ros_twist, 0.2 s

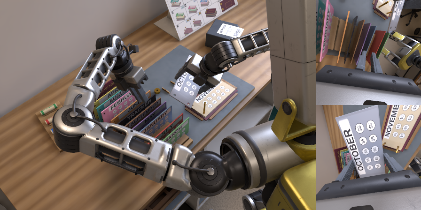R 451 71 171, 42 30 -86, -56 -66 -50, 85. L 427 249 198, -24 -29 -93, -78 -52 36, 15. Base. Camera -220 398 956, 61 -19 -77, -35 -94 -5

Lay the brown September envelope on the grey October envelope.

right_twist: {linear: {x: 0.026, y: -0.163, z: -0.061}, angular: {x: -0.38, y: 0.81, z: -0.65}}
right_gripper: {position: 0.075}
left_twist: {linear: {x: -0.022, y: 0.132, z: -0.065}, angular: {x: 0.72, y: -0.67, z: -0.41}}
left_gripper: {position: 0.015}
cmd_vel: {linear: {x: 0.000, y: 0.000}, angular: {z: 0.00}}
